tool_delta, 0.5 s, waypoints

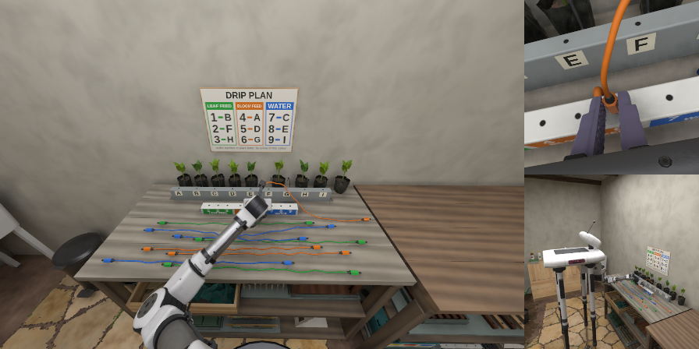R -16 565 595, 2 64 77, 100 -1 -2, 15. Base. Head 0 34. Camera 1435, 0 56 83, 100 0 0

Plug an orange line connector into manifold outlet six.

R497500501500499500485 B500500500 E501500
